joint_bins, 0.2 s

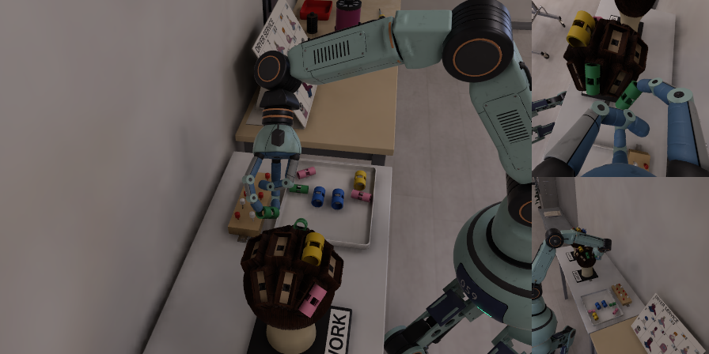R joints 44 16 88 52 83 -2, 459 -189 241, 38 59 -71, 61 -74 -29, 51, tips 0 29 102, 31 18 146, -32 17 147. Torso joints 152. Base. Camera 738 389 867, -31 -69 -65, -89 46 -5

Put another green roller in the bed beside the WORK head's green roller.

126 120 139 129 119 126 65 128 128 128 128 128 128 128 128 128 128 128 128 128
